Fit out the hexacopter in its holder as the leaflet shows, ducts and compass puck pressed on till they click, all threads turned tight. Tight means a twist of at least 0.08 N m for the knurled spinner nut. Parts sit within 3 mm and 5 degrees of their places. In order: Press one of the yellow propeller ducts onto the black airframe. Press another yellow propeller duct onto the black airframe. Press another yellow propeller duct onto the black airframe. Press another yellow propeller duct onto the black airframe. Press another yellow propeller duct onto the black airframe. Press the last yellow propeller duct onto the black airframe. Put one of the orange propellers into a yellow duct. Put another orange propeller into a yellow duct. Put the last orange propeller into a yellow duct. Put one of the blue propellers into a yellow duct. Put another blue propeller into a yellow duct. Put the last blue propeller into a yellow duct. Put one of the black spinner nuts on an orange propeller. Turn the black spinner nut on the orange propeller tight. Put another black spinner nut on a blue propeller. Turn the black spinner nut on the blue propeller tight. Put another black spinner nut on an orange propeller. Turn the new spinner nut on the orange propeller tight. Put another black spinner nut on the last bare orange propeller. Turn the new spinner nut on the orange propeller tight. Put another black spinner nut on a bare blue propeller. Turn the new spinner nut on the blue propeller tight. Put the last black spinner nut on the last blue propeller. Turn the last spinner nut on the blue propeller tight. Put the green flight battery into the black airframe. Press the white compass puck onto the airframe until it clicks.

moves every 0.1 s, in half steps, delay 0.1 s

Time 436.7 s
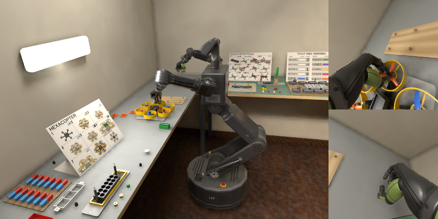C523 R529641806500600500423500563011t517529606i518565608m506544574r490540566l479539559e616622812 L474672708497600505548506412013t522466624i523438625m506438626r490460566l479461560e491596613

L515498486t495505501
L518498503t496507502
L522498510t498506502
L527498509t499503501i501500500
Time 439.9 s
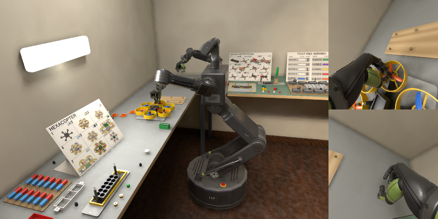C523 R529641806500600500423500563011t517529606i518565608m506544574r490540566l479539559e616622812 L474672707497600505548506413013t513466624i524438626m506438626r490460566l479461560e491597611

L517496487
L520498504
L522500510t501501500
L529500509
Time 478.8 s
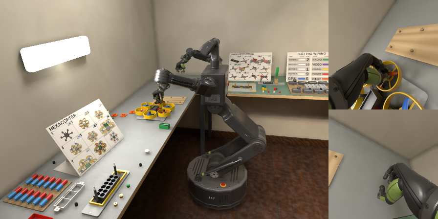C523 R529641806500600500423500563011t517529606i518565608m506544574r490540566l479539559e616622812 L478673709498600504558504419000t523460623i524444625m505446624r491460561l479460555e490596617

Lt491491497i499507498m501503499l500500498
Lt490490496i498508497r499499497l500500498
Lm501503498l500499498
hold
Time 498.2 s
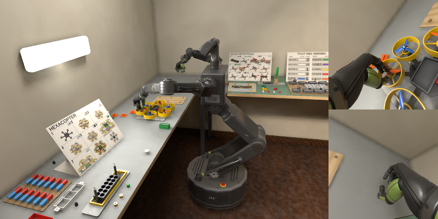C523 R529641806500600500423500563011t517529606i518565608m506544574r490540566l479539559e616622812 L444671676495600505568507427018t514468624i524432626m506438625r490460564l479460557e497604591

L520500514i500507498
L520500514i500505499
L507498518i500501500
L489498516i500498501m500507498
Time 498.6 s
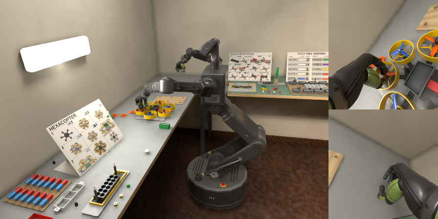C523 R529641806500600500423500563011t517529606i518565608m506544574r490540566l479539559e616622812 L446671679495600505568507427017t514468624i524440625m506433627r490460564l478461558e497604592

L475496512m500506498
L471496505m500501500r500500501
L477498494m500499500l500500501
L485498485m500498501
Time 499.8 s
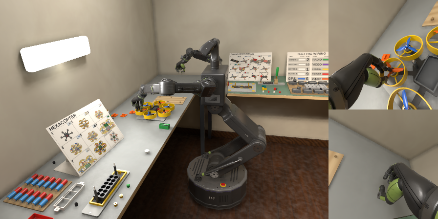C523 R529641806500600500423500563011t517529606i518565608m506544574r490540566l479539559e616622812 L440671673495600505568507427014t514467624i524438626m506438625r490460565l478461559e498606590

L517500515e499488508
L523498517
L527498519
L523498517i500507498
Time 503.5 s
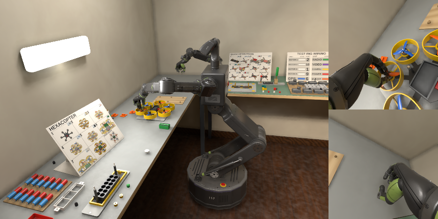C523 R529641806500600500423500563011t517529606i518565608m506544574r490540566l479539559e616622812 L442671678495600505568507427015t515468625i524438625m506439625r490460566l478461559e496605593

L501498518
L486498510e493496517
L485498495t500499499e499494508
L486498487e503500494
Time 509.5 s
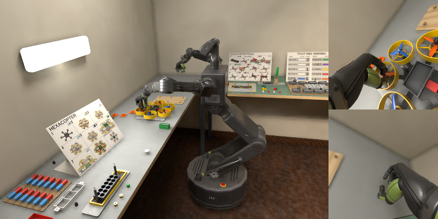C523 R529641806500600500423500563011t517529606i518565608m506544574r490540566l479539559e616622812 L447671679495600505568507427017t515469624i524440625m506432627r490460566l478461559e497604592

L477498494m500506498
L481498484i500499500
L490498488
Lm500499501
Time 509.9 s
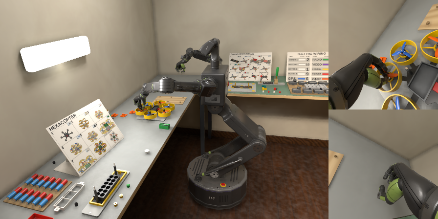C523 R529641806500600500423500563011t517529606i518565608m506544574r490540566l479539559e616622812 L443671679495600505568507427014t515469624i524438625m507440624r490460566l478461559e496604593

Lm500497501
hold
L502498500
L508498512
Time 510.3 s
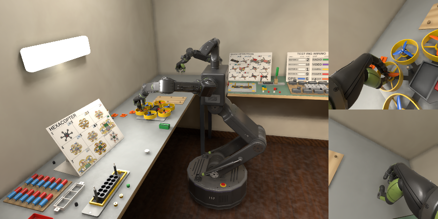C523 R529641806500600500423500563011t517529606i518565608m506544574r490540566l479539559e616622812 L443671678495600505568507427016t515468624i524438625m507438625r490460566l478461559e496604593

L510498520
L499498516
L486498508
L485498495
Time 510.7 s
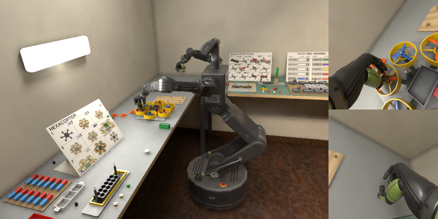C523 R529641806500600500423500563011t517529606i518565608m506544574r490540566l479539559e616622812 L443671682495600505568507427017t515470624i524438625m507438625r490460566l478461559e495604595

L486498487
L483498485t497496499
L481498482t495495499
L487500473t492493499
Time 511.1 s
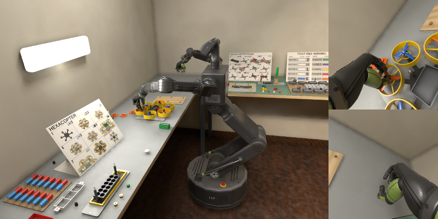C523 R529641806500600500423500563011t517529606i518565608m506544574r490540566l479539559e616622812 L441671680495600505568507427022t520474625i524438625m507438625r490460566l478461559e495605596

L494500468t493490498
L508500469e515498474
L517500475t501500500
L520498493t502502500
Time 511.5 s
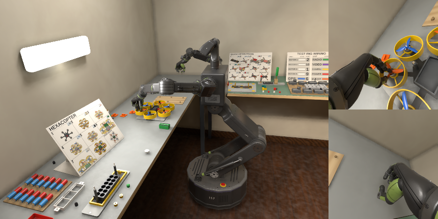C523 R529641806500600500423500563011t517529606i518565608m506544574r490540566l479539559e616622812 L440671674495600505568507427013t512466624i524438625m507438625r490460566l478461559e497606591

L517498509t502503501
L520500514
L524498515
L524498515i500506499
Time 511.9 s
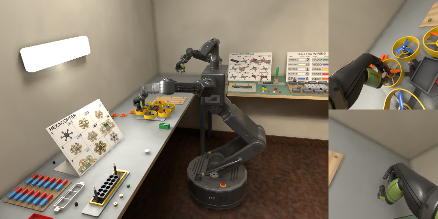C523 R529641806500600500423500563011t517529606i518565608m506544574r490540566l479539559e616622812 L443671676495600505568507427019t514469625i524433626m507438625r490460566l478461559e498605591

L520498514i499508499
L522500514i499507499
L520500514i500503500m500505499
L504498511i500498500m500507498
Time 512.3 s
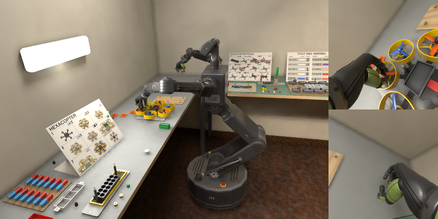C523 R529641806500600500423500563011t517529606i518565608m506544574r490540566l479539559e616622812 L446671679495600505568507427018t515469625i523441625m507432627r490460566l478461559e497604592

L487498506m500508498
L477498494m499506498
L481498484
L490498488
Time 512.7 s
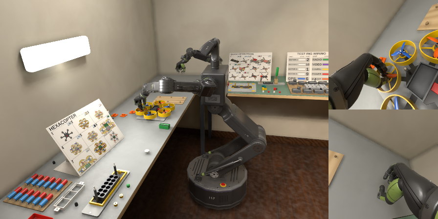C523 R529641806500600500423500563011t517529606i518565608m506544574r490540566l479539559e616622812 L443671679495600505568507427015t515469625i523438625m506440625r490460566l478461559e496604594

Lm500498500
hold
hold
L504498499500474500500m501498501e497504504
L504500499500446500500e492508511
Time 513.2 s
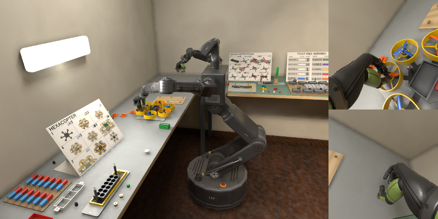C523 R529641806500600500423500563011t517529606i518565608m506544574r490540566l479539559e616622812 L443671678495600505570507429016t515469625i523438625m506439625r490460566l478461559e496605593

L502498498500436500500
L502496500500426500500
L504498503500408500500
L502500502500394502500
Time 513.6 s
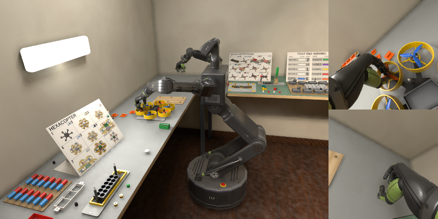C523 R529641806500600500423500563011t517529606i518565608m506544574r490540566l479539559e616622812 L443671678494600502594506466016t515469625i523438625m507437625r490460566l478461559e494605598

L502500502500388502500
L502500502500384500500e476498620
L502502502500384500500
L502500502500402500500
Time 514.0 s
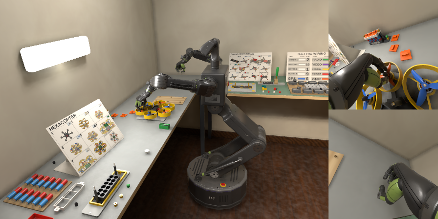C523 R529641806500600500423500563011t517529606i518565608m506544574r490540566l479539559e616622812 L443672679494600498588507546016t515469625i523438625m507437626r490460566l478461559e487604620

L504500501500448498500
L505500497500484498500
Lt501500500i500499500
L501498496500500500500
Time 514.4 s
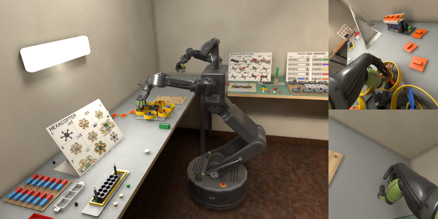C523 R529641806500600500423500563011t517529606i518565608m506544574r490540566l479539559e616622812 L443672679495600495559506581016t514469625i523438625m507437626r490460566l478461559e486606632

hold
hold
L500498498t500494500i500505500m500506500
L499498496500502498500
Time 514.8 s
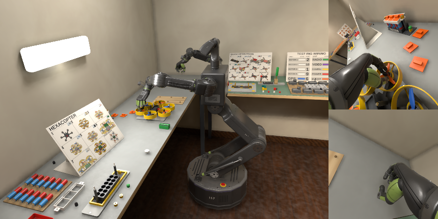C523 R529641806500600500423500563011t517529606i518565608m506544574r490540566l479539559e616622812 L443672679496600495559507581016t515469625i523437625m507438626r490460566l478461559e486606632

L499498496500504498500t500499500i500505500m500506500
L500500498500512500500i500505500m499501499
L501500496500548500500i500505500
L503500496502588500500i500506500
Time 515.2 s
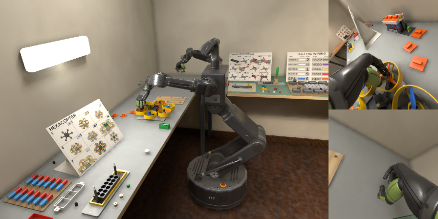C523 R529641806500600500423500563011t517529606i518565608m506544574r490540566l479539559e616622812 L443672679496600495562506578009t515467625i524443626m507442626r490460566l478461559e486606631

L503498494502608500500t500494498i500501499m500503499r500500499
L503498494500612500500t501488497i499503498m500505499r500500498l501500498
L503498496500614500500t501484495i498506497m500507498r500500497e528506395
L503498496502610500500i498507497m500507497r500500497l501499497
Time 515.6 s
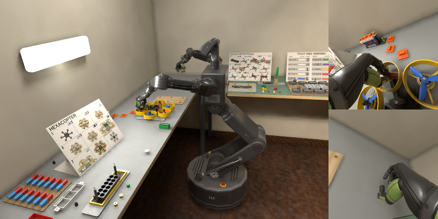C523 R529641806500600500423500563011t517529606i518565608m506544574r490540566l479539559e616622812 L443672679494600500600506504006t516465624i524445626m506444625r490460565l479461558e491604605

L501498496502592500500i498508497r500500497e527506432
L501498496502574500500m500507497r500500497l500500498
L501496496500566500500t499487496r500500497l500500498
L501496496500554500500
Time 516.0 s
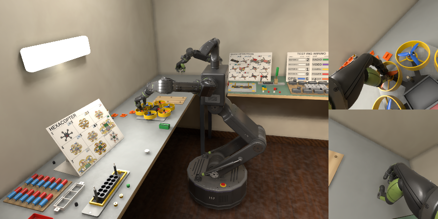C523 R529641806500600500423500563011t517529606i518565608m506544574r490540566l479539559e616622812 L443672678495600503581506441004t517464624i524445625m506444625r490460561l479460555e496606593

L501496496502530500500r500500497l500499498
Lt497490497i499506498m499506498l500499498
L500498498t496492497m499505498r500499498l500499498
Ll500499498
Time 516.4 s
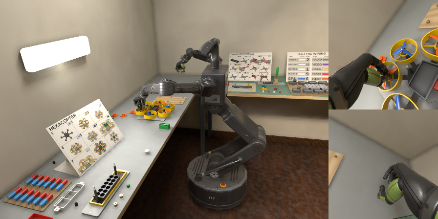C523 R529641806500600500423500563011t517529606i518565608m506544574r490540566l479539559e616622812 L443672678495600505568507427004t518464624i524445626m506444625r491460558l479459553e496607592

Lt497494498i499504498m500503498l500500499
L499498496500496500500t500498500i500501500m500501500r500501500l500500501
L499498496500486500500t502501500i500498500m500498500r500501501
L501498496500462500500t502503500i500496500m500496500
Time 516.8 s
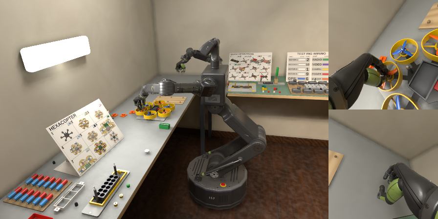C523 R529641806500600500423500563011t517529606i518565608m506544574r490540566l479539559e616622812 L443672678495600505569507428005t516465625i525444626m505445625r491460557l478459552e496607592

L502498498500442500500t501505500i500493500m500493500r500500501l500501501
L502496500500430500500t499505500i499494500r500500502l501502503
L502494502500414500500t498502500m501497500r499499505l500501503
L502498502500398500500i499500500l500500503
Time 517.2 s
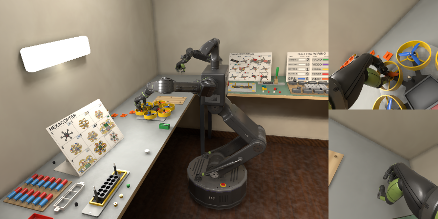C523 R529641806500600500423500563011t517529606i518565608m506544574r490540566l479539559e616622812 L443672678494600502594506467018t517470625i524437626m506438625r491460560l479460555e493604600

L501500504500388500500t499499500r500500502l500500503e470484608
L502500502500384500500r500500502
L502500502500384500500r500500502
L502500502498390498500r500500502l500500501
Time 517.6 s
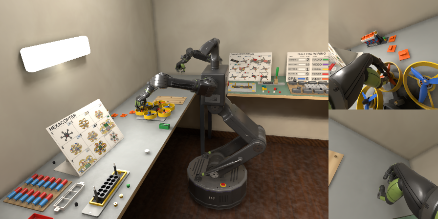C523 R529641806500600500423500563011t517529606i518565608m506544574r490540566l479539559e616622812 L443672679494600498587506549017t515469625i524437626m506438625r490460564l478460558e487603624

L504500501498430498500r500500502
L504500499500474500500l501500501
L503500496
Ll501501501
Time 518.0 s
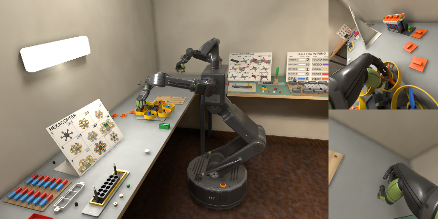C523 R529641806500600500423500563011t517529606i518565608m506544574r490540566l479539559e616622812 L443672679496600495559506580017t515469625i524437626m506438625r490460566l478460559e486605632

L502500498500500498500
Lt500495500i500506500m500504500
Lt500499500m500505500
L501500496500502500500i500507499m500505500
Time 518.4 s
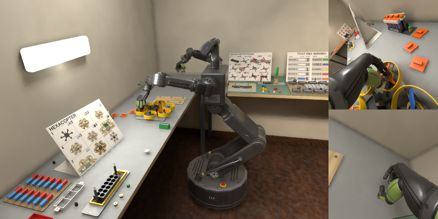C523 R529641806500600500423500563011t517529606i518565608m506544574r490540566l479539559e616622812 L443672679496600495559506581016t515469625i524438626m506438625r490460566l479461560e486605632

L501502496500504500500i500507499m500501500
L502500498500510500500t500494499i499503499m500502499r500500499l500500499
L503500496500544500500t501488497i499504498m499503498r500500497l500500498
L503500496500584500500t501484495i498506497m499506497l501500497
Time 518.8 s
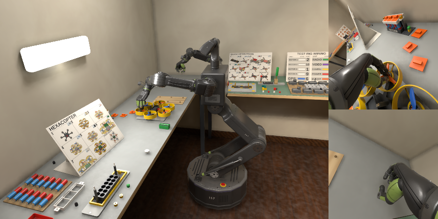C523 R529641806500600500423500563011t517529606i518565608m506544574r490540566l479539559e616622812 L443672679496600495562506578009t515467624i524445626m507442625r490460566l479461560e486605631

L501498494502606500500t501488496m500504498r500500497
L501498494502612498500t500488496i499507497m500504498r500500497l501500497
L501498494500614500500m500503499r500500497e528504391
L501498496500610500500t496489496i498508497r500500497l500500498
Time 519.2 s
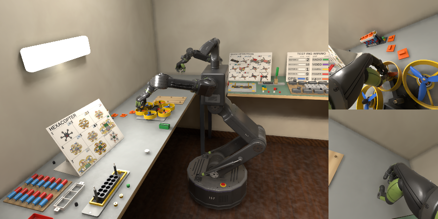C523 R529641806500600500423500563011t517529606i518565608m506544574r490540566l479539559e616622812 L443672679495600499598505517004t518463624i524444625m506445624r490460562l480461556e489604611

L501496496502594500500t497489496i498506498r500500497l500500498e528506428
L500498498500486500500t496490496m500504498l500500498
hold
Lt495491497r500499498l500499499
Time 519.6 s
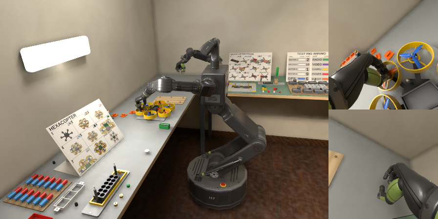C523 R529641805500600500423500563011t517529606i518565608m506544574r490540566l479539559e616622812 L443672678496600501596505472002t521461623i524444625m506444624r491460559l479461553e493603601

hold
hold
Lt496493497i499504498r499499499l500499499
Lt496491497m500505498
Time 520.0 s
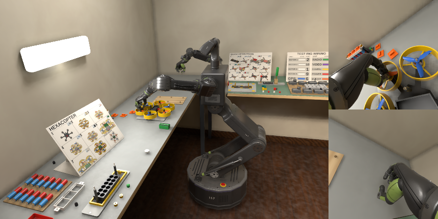C523 R529641806500600500423500563011t517529606i518565608m506544574r490540566l479539559e616622812 L443672679495600501598505481002t520461623i524445625m505443624r491459557l479460552e492603602

Li499505498r500499499l500499499
Lt495493497i499504499r500498499l500499499
Lt496496499i499502500m500503499r500499500
L499496494502498502500t498498500i500501500m500501500
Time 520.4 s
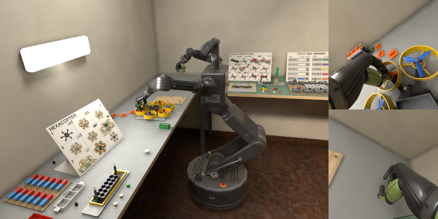C523 R529641806500600500423500563011t517529606i518565608m506544574r490540566l479539559e616622812 L443672679495600501598505481003t520462623i524445625m505443624r490458556l478459551e492603602

L500496492502492502500t500501500i500499499m500499500r500501501l500501501
L500494492502472500500t500502500i500497500m500497500r500501500
L499494494500450500500t499502499i500497499m500497499
L500498498500420500500m500498500
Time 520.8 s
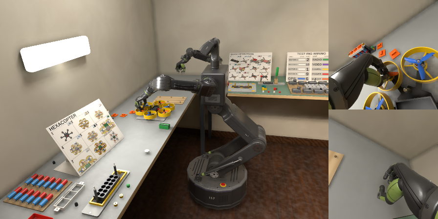C523 R529641806500600500423500563011t517529606i518565608m506544574r490540566l479539559e616622812 L443672678494600501599506491008t520465624i524442625m505442624r490459557l478459551e492603604

L500500502500398500500
L499500504500388500500
L501498504500392500500
L502498500498428500500
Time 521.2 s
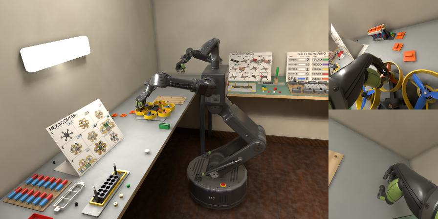C523 R529641806500600500423500563011t517529606i518565608m506544574r490540566l479539559e616622812 L443672678495600498581505558012t519467624i524441624m505440624r490459556l478459552e487603623

L502498498498474500500t501498500
Lt500500501i500499500r500500502l501500501
hold
Lt495503501i500501501m501503501r500501509l501502508
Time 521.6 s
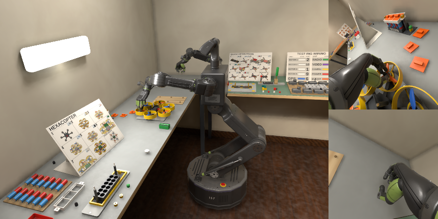C523 R529641806500600500423500563011t517529606i518565608m506544574r490540566l479539559e616622812 L443672679496600495559506581011t520466624i524441624m505440624r490459557l478459552e486606632

L500500500
L500500500500502500500i500502501m501504501
L500498498500504500500t499501500i500504500m500505500
L500498498502510500500i500505500m500500499
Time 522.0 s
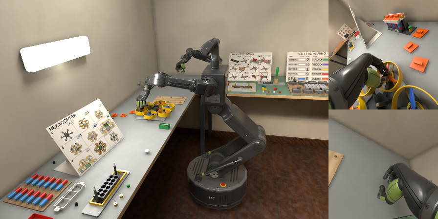C523 R529641806500600500423500563011t517529606i518565608m506544574r490540566l479539559e616622812 L443672679496600495559506580011t515468625i524442625m506442626r490460566l479462559e486606632

L500500498502544500500i499505500m500499499
L503500496500584500500t500498500i499502500m500501500
L503498494500606500500t501493498i499501499m500504499l500499499
L503496494502614500500t501489497i499503498m499507498r500500497l500499498
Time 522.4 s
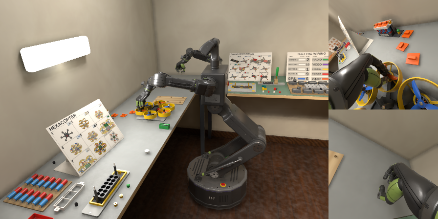C523 R529641806500600500423500563011t517529606i518565608m506544574r490540566l479539559e616622812 L443672679495600497583506556009t515468625i524446626m506443625r490460566l479461560e487604623

L503498494502614500500t501485495i499507497m499507497l501500497e528506393
L503498496500610500500t499487496r500500497l501500497
L503496496502594500500t498487496i498509497r500500497e527508430
L501496496502576500500r500500497l501500498
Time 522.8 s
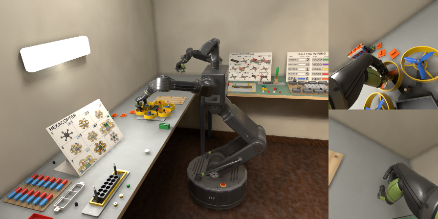C523 R529641806500600500423500563011t517529606i518565608m506544574r490540566l479539559e616622812 L443672678494600501597506475003t517464624i525444625m506447625r490460563l479461557e493605600

L501496496502566500500t497490497i497510496r500500497l500500498
L500496498502556500500e510504479
L500496498502534500500t495490497i497512496r500499497l500500498
Lt498491497i498507498l500499498
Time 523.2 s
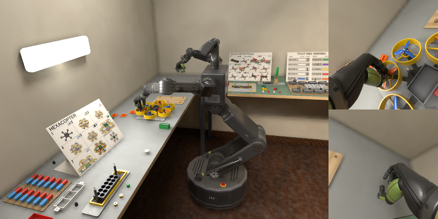C523 R529641806500600500423500563011t517529606i518565608m506544574r490540566l479539559e616622812 L443672678496600504572506430002t519463624i524444626m505449624r490460560l479461554e496606593

L500496498t497493498m501501500
Lt497492497i498508497m501502499r499499498l500499499
Lt496493497i498507497m500501499l500499499
Lr500499499
Lr500498499l500499499
L502494498
